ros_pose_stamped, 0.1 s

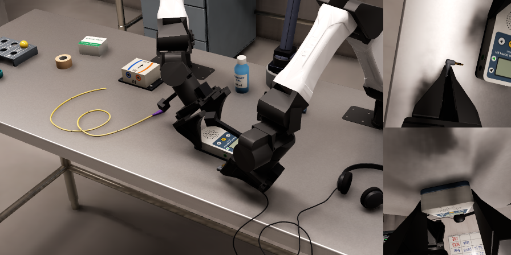R 340 -33 19, 1 64 -77, -100 5 3, 70. L 435 75 27, -4 -52 -86, -100 1 4, 5. Camera 1357 655 882, -67 -48 -56, -55 83 -6
right_pose: {position: {x: 0.3397, y: -0.0334, z: 0.0191}, orientation: {x: -0.646, y: 0.684, z: 0.242, w: 0.235}}
right_gripper: {position: 0.0699}
left_pose: {position: {x: 0.4348, y: 0.0749, z: 0.0271}, orientation: {x: 0.680, y: -0.682, z: 0.174, w: 0.204}}
left_gripper: {position: 0.0054}

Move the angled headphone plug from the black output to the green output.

right_pose: {position: {x: 0.3397, y: -0.0334, z: 0.0191}, orientation: {x: -0.647, y: 0.684, z: 0.242, w: 0.235}}
right_gripper: {position: 0.0599}
left_pose: {position: {x: 0.4545, y: 0.0768, z: 0.0370}, orientation: {x: 0.680, y: -0.681, z: 0.200, w: 0.184}}
left_gripper: {position: 0.0000}
